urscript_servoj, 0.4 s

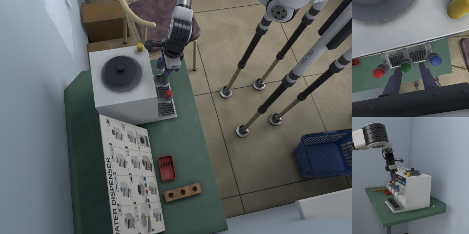R joints 52 107 -92 118 -88 77 -107, 708 49 225, 20 -3 -98, -10 -99 1, 40. Torso joints 673. Base. Camera 868 558 1121, -15 -32 -94, -95 30 5
servoj([0.9140, 1.8622, -1.6083, 2.0674, -1.5305, 1.3432, -1.8719])
rq_move(163)
set_torso([0.673])
set_base([0.000, 0.000, 0.0000])

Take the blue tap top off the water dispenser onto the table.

servoj([1.0595, 1.8562, -1.5954, 2.1016, -1.5276, 1.3291, -1.9804])
set_base([0.000, 0.000, -0.0004])
